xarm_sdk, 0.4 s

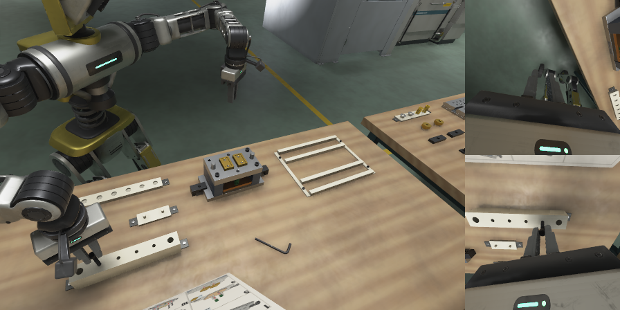R 371 -361 100, 0 0 -100, -42 -91 0, 12. L 380 270 156, 0 0 -100, 6 -100 0, 19. Base. Camera 696 -438 627, -27 66 -70, 89 45 8
right.set_servo_cartesian([371.2, -360.7, 99.6, 180.0, 0.0, -24.9])
right.set_gripper_position(91)
left.set_servo_cartesian([379.9, 269.9, 156.4, -179.8, -0.1, 3.4])
left.set_gripper_position(145)
base.move(0.0, 0.0, 0.0)

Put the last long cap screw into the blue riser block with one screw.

right.set_servo_cartesian([371.2, -360.6, 116.9, 180.0, -0.1, -24.9])
right.set_gripper_position(0)
left.set_servo_cartesian([379.8, 269.8, 156.3, -179.8, -0.1, 3.4])
